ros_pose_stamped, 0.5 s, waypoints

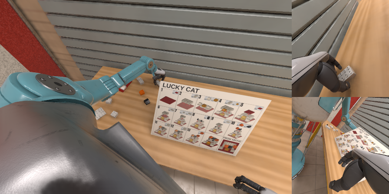R 343 -230 80, 3 17 -98, 17 97 17, 60, tips 15 10 125, 21 84 126, 4 85 125. L 601 392 31, 0 0 -100, -98 17 0, 29, tips 15 -16 124, 15 -77 125, 6 -43 74. Base. Head 45 52. Camera 125 53 587, 43 43 -79, 71 -71 0
right_pose: {position: {x: 0.3432, y: -0.2297, z: 0.0797}, orientation: {x: 0.087, y: 0.992, z: 0.087, w: 0.009}}
right_gripper: {position: 0.0596}
right_thumb: {thumb_x: 0.0151, thumb_y: 0.0095, thumb_z: 0.1246}
right_index: {index_x: 0.0212, index_y: 0.0837, index_z: 0.1256}
right_middle: {middle_x: 0.0041, middle_y: 0.0847, middle_z: 0.1254}
left_pose: {position: {x: 0.6008, y: 0.3921, z: 0.0309}, orientation: {x: 0.643, y: -0.766, z: -0.002, w: 0.001}}
left_gripper: {position: 0.0289}
left_thumb: {thumb_x: 0.0149, thumb_y: -0.0164, thumb_z: 0.1244}
left_index: {index_x: 0.0155, index_y: -0.0774, index_z: 0.1250}
left_middle: {middle_x: 0.0061, middle_y: -0.0433, middle_z: 0.0744}
base: {forward: 0.0000, left: 0.0000, turn_left: 0.000}
head: {pan: 0.786, tilt: 0.908}

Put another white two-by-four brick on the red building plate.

right_thumb: {thumb_x: 0.0147, thumb_y: 0.0094, thumb_z: 0.1246}
right_index: {index_x: 0.0211, index_y: 0.0838, index_z: 0.1257}
right_middle: {middle_x: 0.0041, middle_y: 0.0848, middle_z: 0.1254}
left_pose: {position: {x: 0.6009, y: 0.3921, z: 0.0210}, orientation: {x: 0.643, y: -0.766, z: -0.002, w: -0.001}}
left_gripper: {position: 0.0242}
left_thumb: {thumb_x: 0.0149, thumb_y: -0.0224, thumb_z: 0.1244}
left_index: {index_x: 0.0145, index_y: -0.0724, index_z: 0.1250}
left_middle: {middle_x: 0.0061, middle_y: -0.0433, middle_z: 0.0747}
base: {forward: -0.0001, left: 0.0002, turn_left: 0.000}
